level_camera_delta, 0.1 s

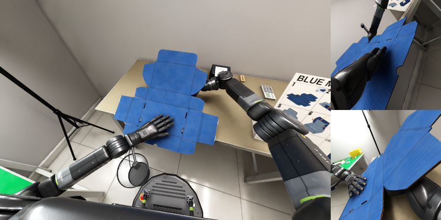R 98 437 408, -61 53 -59, -75 -14 65, 0, tips 14 48 119, 24 51 126, 3 47 124, -12 51 122, -28 53 109. L -46 552 270, 31 82 49, -79 50 -34, 33, tips 57 -103 75, 26 -145 95, 4 -157 98, -18 -147 95, -40 -123 85. Base. Head 7 47. Camera 1305, -1 80 60, 100 1 0

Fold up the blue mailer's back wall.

R499511500503498496500t497494501i500502501m500503501r500500500l500501500 L495504496480503508485t499500500i500503504m501504505r501502503l500500501 B500500500
